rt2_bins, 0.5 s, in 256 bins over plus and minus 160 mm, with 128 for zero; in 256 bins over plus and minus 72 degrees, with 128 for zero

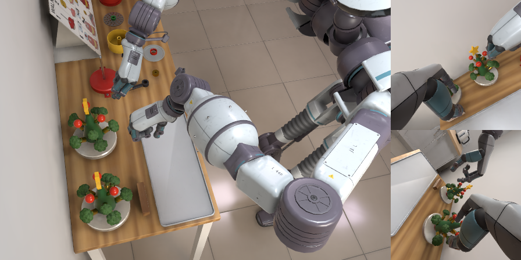R 754 -163 225, 51 -10 -86, 23 97 2, 26, tips 21 25 153, 22 90 155, 8 54 92. L 691 50 235, 0 0 -100, -100 -1 0, 21, tips 21 -29 153, 23 -87 154, 9 -54 93. Base. Camera 788 673 1279, -20 -49 -85, -96 26 8

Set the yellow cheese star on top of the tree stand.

0 90 91 136 137 169 122 199 128 128 128 128 128 128 128 128 128 128 128 128 128 128 128 210 128 128 128 128 128 128 128 128 128 128 128 128
